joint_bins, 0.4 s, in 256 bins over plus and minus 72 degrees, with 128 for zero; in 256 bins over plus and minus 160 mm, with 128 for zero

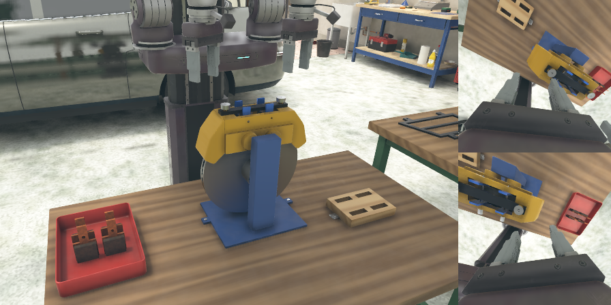R joints -11 -1 29 112 0 39 160, 358 -127 1143, 1 1 -100, 52 -85 0, 60. L joints -10 -3 32 111 1 39 -150, 356 136 1141, 1 -1 -100, 36 -93 1, 60. Torso joints 847. Base. Camera 1196 -398 1377, -82 33 -46, 37 93 1

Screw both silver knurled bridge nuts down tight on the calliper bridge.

129 128 128 128 128 128 127 162 128 127 128 129 128 128 128 163 128 128 128 128
